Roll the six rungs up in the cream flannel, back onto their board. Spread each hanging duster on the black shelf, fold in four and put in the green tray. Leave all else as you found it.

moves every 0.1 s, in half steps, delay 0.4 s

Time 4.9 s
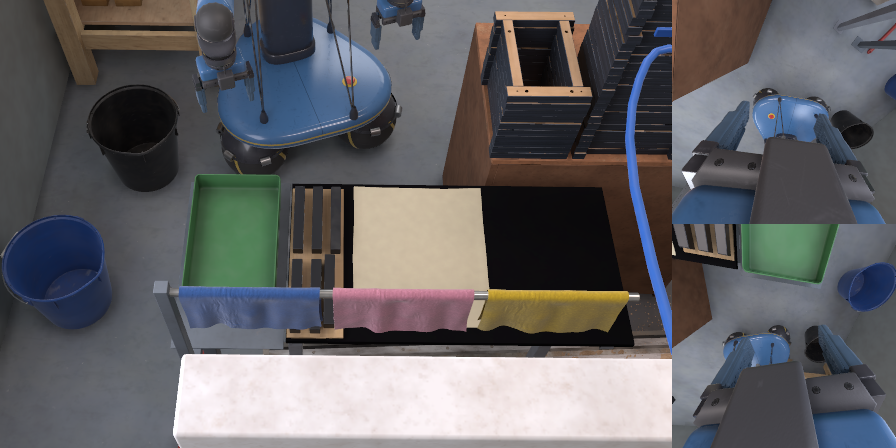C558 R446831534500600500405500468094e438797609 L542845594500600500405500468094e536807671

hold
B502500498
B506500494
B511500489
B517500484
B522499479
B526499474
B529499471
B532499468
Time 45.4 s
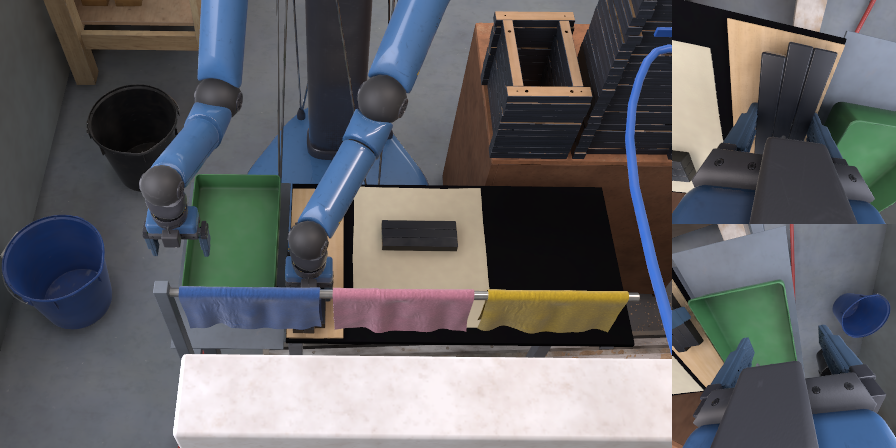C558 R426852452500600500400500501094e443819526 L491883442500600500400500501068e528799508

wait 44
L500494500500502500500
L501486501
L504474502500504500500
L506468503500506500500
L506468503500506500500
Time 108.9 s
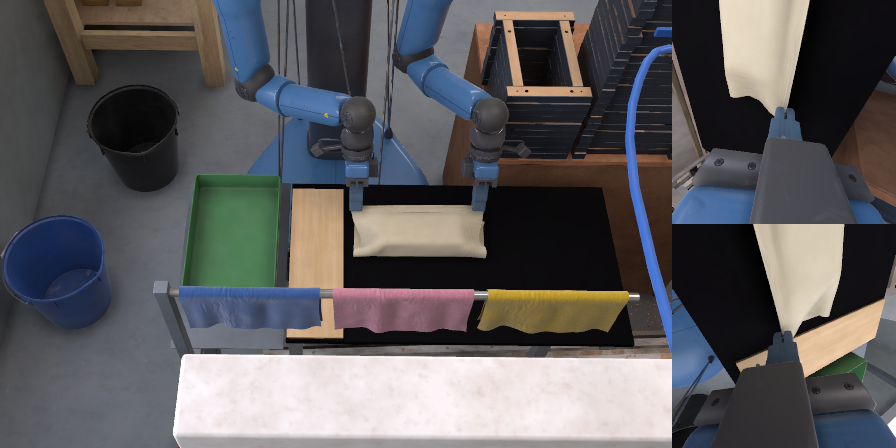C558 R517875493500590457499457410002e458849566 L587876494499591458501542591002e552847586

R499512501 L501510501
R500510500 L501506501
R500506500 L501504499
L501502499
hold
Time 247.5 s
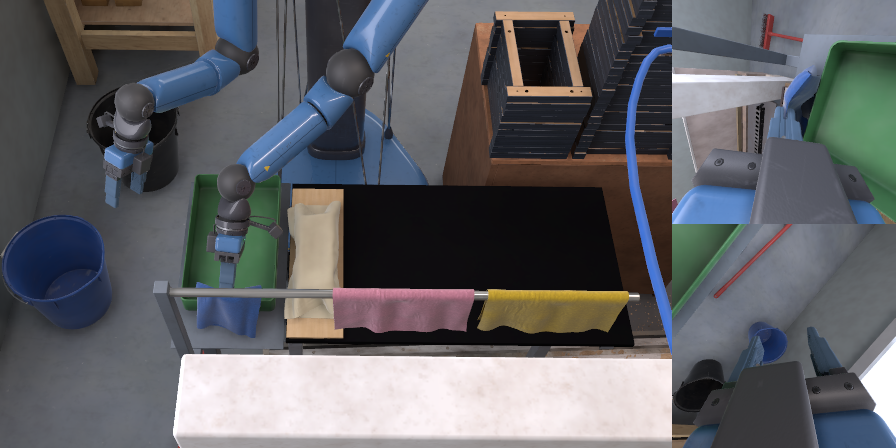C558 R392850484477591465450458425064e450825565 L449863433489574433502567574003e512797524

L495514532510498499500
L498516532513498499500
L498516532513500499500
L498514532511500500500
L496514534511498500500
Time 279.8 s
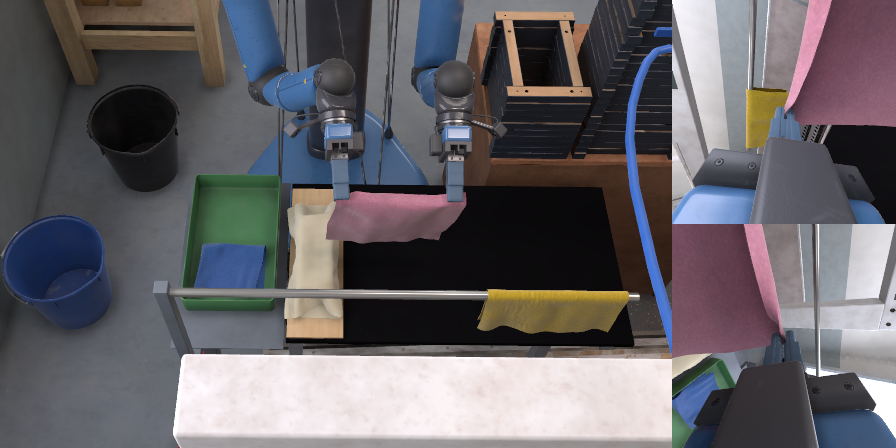C558 R507803451505540409503408460007e468835550 L560803450498540408501592540002e561837559

hold
hold
hold
hold
hold
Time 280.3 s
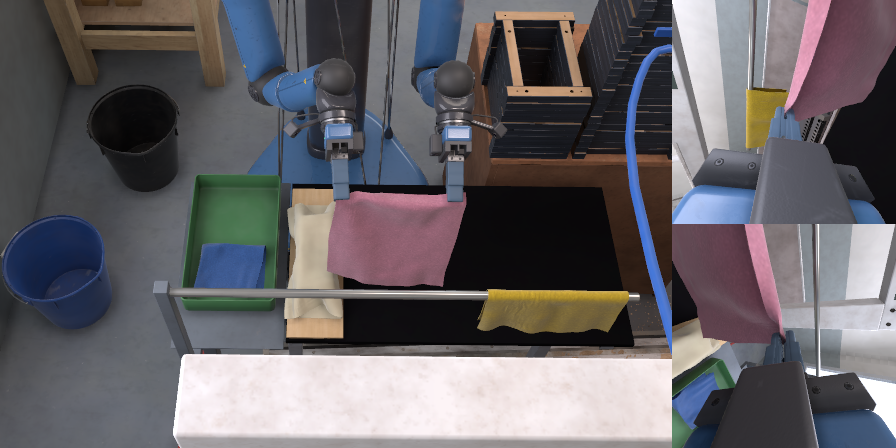C558 R507803451505540409503408460007e468835550 L560803450498540408501592540002e561837559

hold
hold
hold
hold
hold
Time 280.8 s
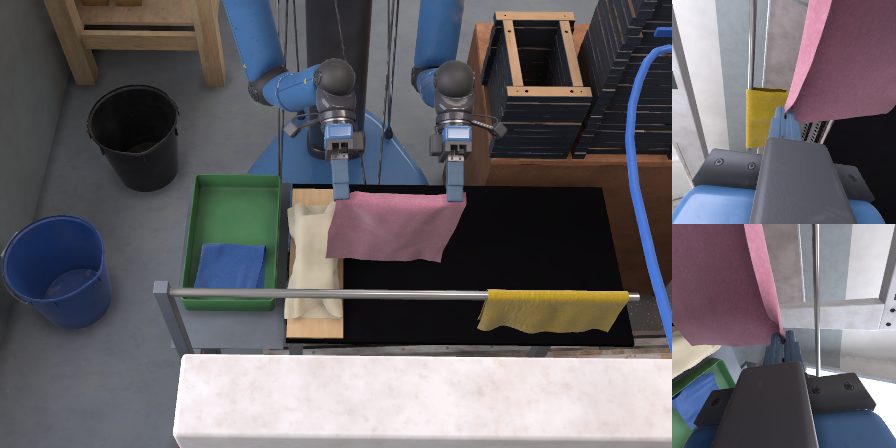C558 R507803451505540409503408460007e468835550 L560803450498540408501592540002e561837559

hold
hold
hold
hold
hold
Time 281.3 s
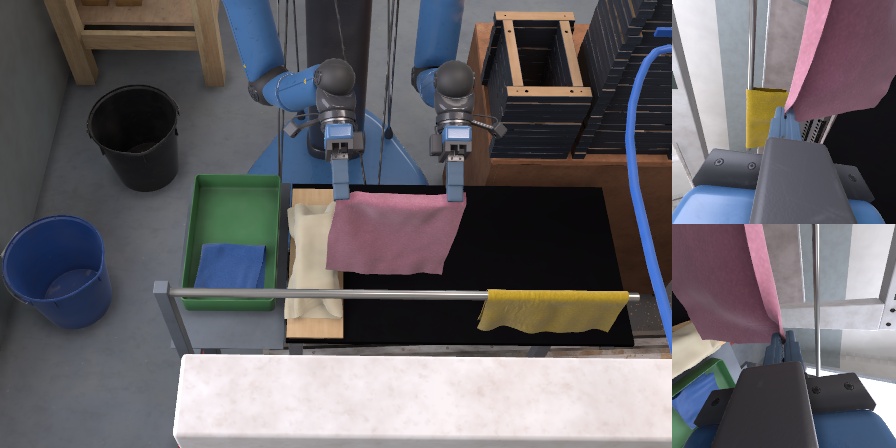C558 R507803451505540409503408460007e468835550 L560803450498540408501592540002e561837559

hold
hold
hold
hold
hold
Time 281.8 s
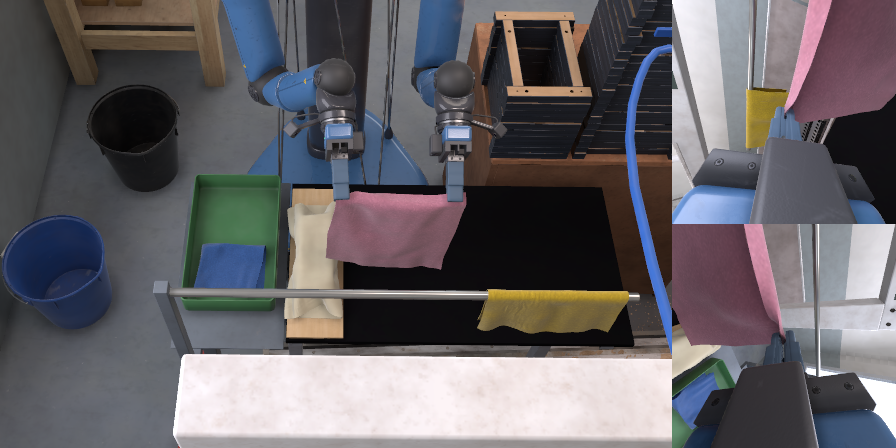C558 R507803451505540409503408460007e468835550 L560803450498540408501592540002e561837559

hold
hold
hold
hold
hold
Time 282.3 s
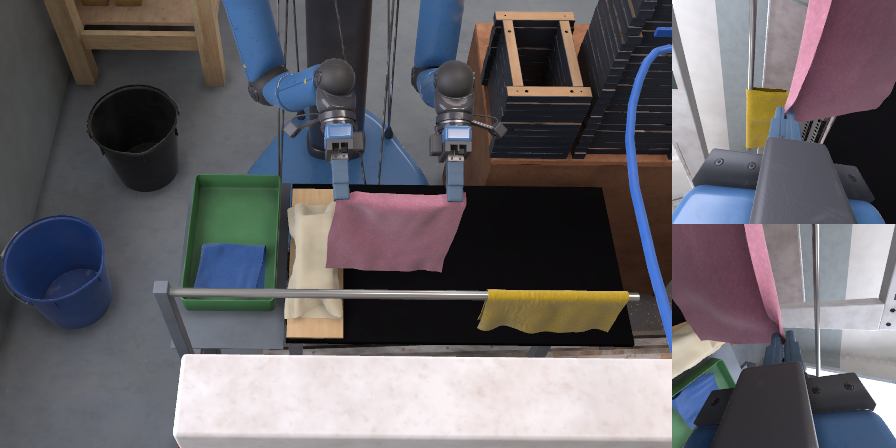C558 R507803451505540409503408460007e468835550 L560803450498540408501592540002e561837559

hold
hold
hold
hold
hold
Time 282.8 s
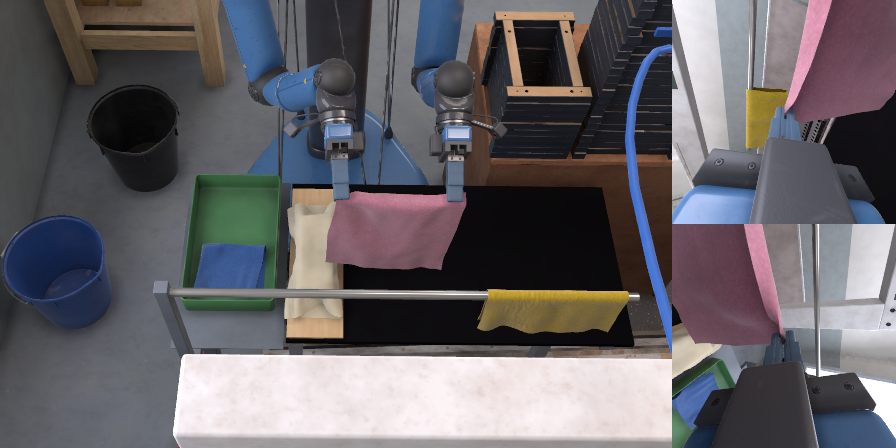C558 R507803451505540409503408460007e468835550 L560803450498540408501592540002e561837559

hold
hold
hold
hold
hold
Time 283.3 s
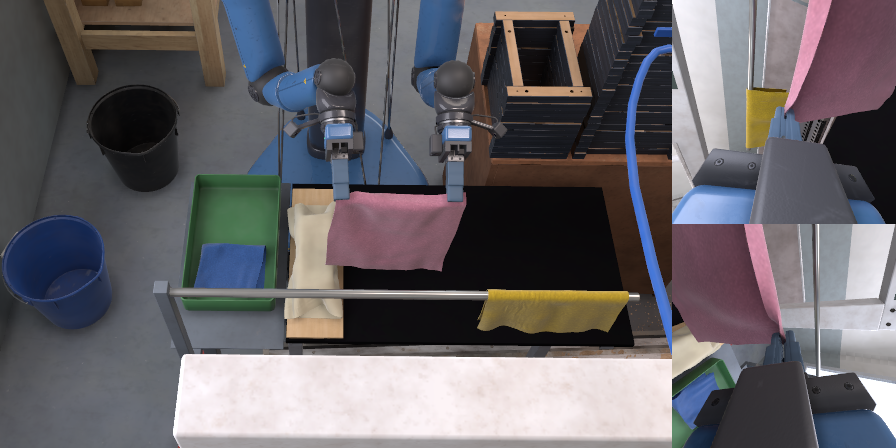C558 R507803451505540409503408460007e468835550 L560803450498540408501592540002e561837559

hold
R503502494501500499500 L503500494501500501500
R507504487503500500500 L507502487503500500500
R510506479503502500500 L512508478503500500500
R516510471503502500500 L516510471503500500500
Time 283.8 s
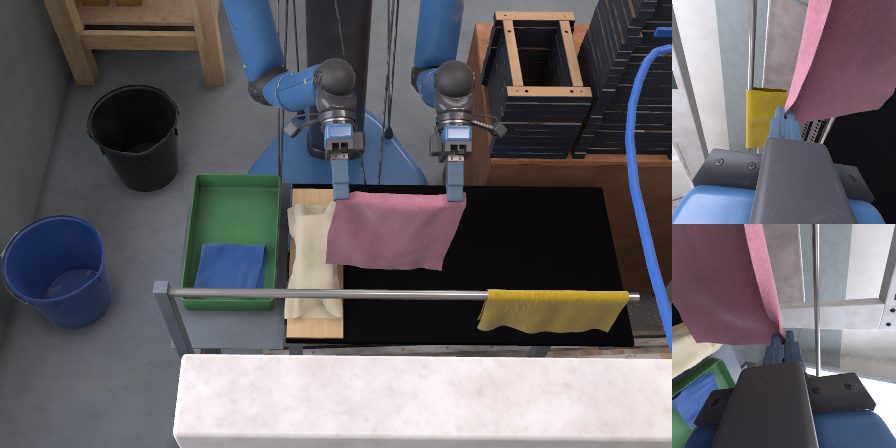C558 R507803451505540409503408460007e468835550 L560803450498540408501592540002e561837559

R519510465504502502500 L519512465506500500500
R521512461506504500500 L521512461506500500500
R522514457506504500500 L522514460506500500500
R522514457506502500500 L521514458506500500500
R520514460504502499500 L520514460504500499500
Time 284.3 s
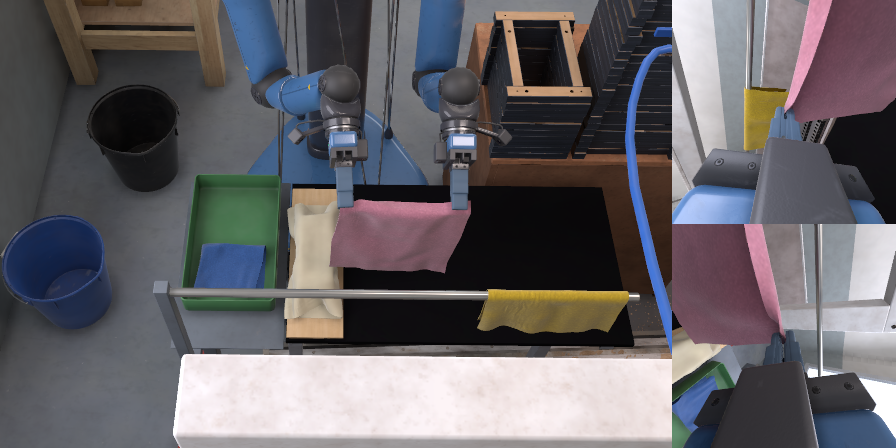C558 R510805446505542409502409458007e471833547 L562805446498542409500591542002e561837555

R517514459504502499500 L518516461504500499500
R517516457504502502500 L518516458506498500500
R517516454504502502500 L517516454
R518518452504502499500 L518518452504500499500
R518518452504502499500 L518518452504500499500
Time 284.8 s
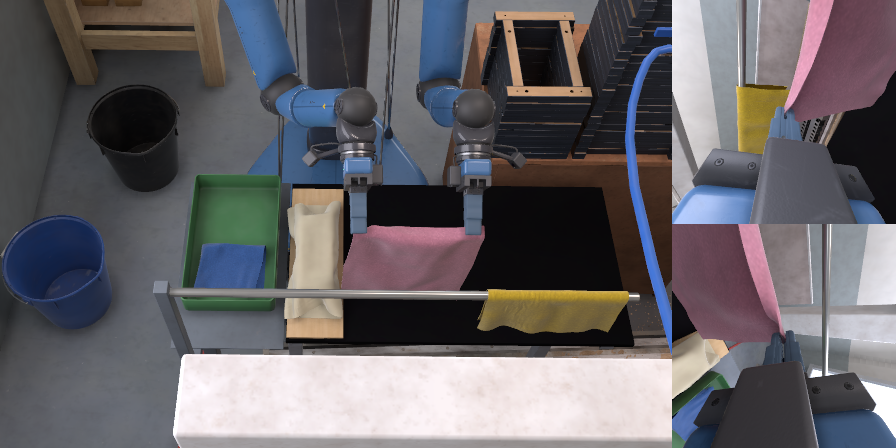C558 R515809435502547412501412453007e476829538 L568809434498547412501589547002e563835545

R515520455 L515518455506500500500
R511520459503502500500 L511520459
R508522468506502500500 L509522469503500500500
R508520476 L506522478503500500500
R503522486 L503524486503500500500
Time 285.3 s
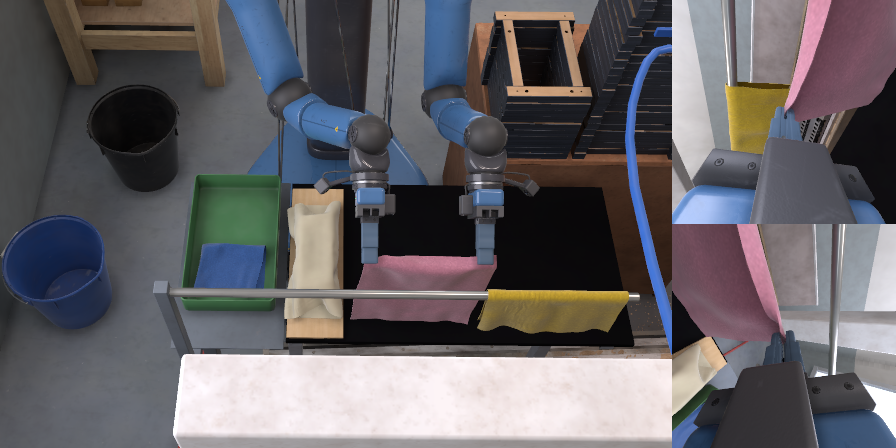C558 R520814422500550414500414450007e481824529 L573814421499550414501586550002e565832536

R500526492 L502524493
R500528494503500500500 L499526496
R499528496 L499530496503500500500
R500528497 L500528497
R500526500501498499500 L500526500
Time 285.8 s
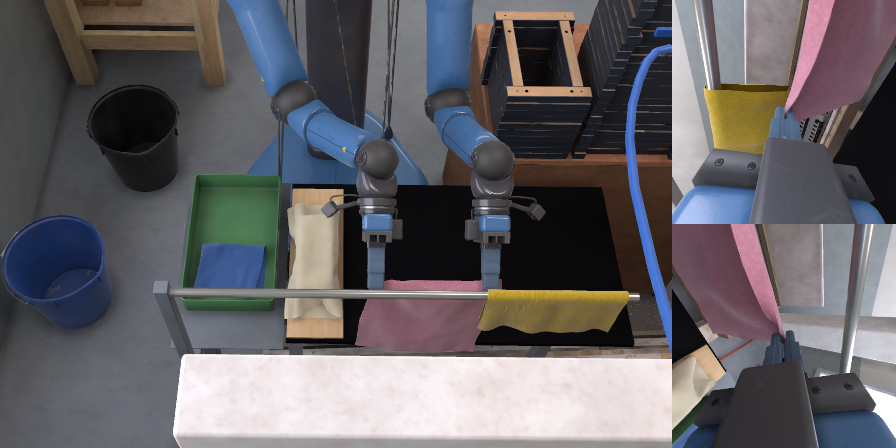C558 R523820413499553415500415447007e483820525 L575820413498553415501585553002e566830531

R500520503 L500522506503500500500
R500518508503500500500 L500518508
R500516514 L500514514503500500500
R499514520503500500500 L501514521503500500500
R501516524503500500500 L501514527504500499500
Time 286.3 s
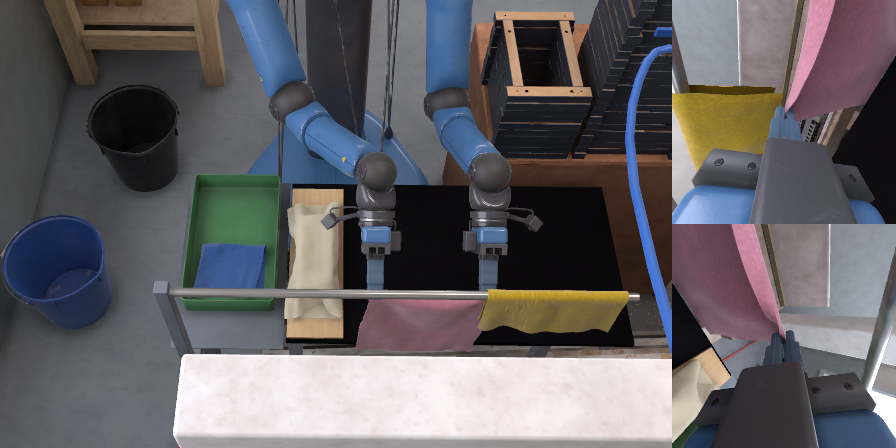C558 R523828412499554416500416446007e482821525 L575828412498554416500584554002e566830533

R501516527504500502500 L501516527504500499500
R501518530506500500500 L501520530506500500500
R501520533507500499500 L500520535506500500500
R500520538507500499500 L499522540508500500500
R500524544508500500500 L500522544508500500500
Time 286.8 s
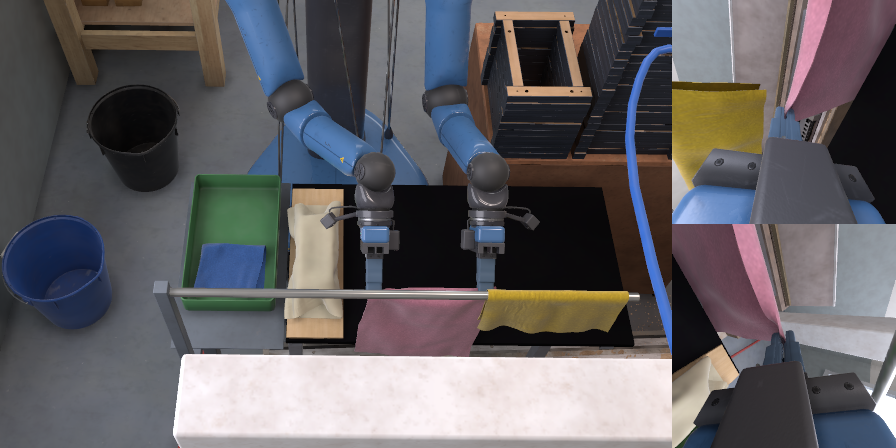C558 R523833416499556417500417444007e481823528 L575833417499557418501583557002e566832537

R499524548510500502500 L502526548510500499500
R500526550511500500500 L500526550511500500500
R502528548510500499500 L500528550511500500500
R502530548510500499500 L500530550511500500500
R499534548511500500500 L502534548511500500500
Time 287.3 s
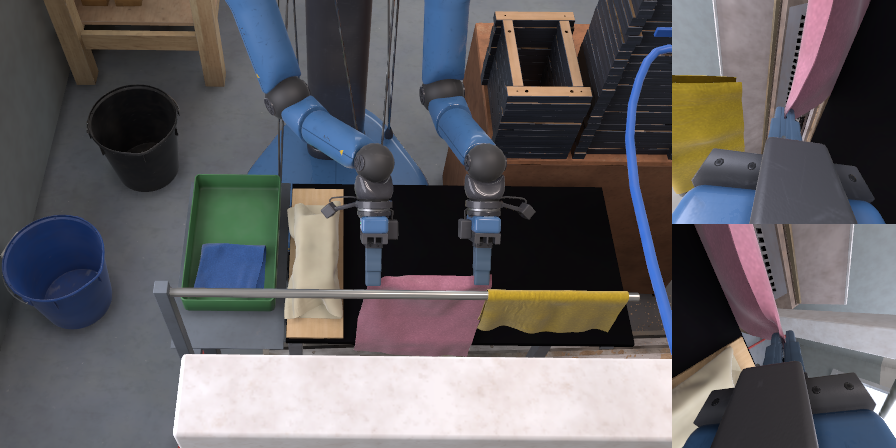C558 R523838426499562421499421438007e479827534 L575839427499561421501579561002e565835545

R499536545511500500500 L500536547511500500500
R500542547511500500500 L500542547511500500500
R503544547511500500500 L500544547513500499500
R500546547513500502500 L500546547513500499500
R500548547514500500500 L500546547513500499500
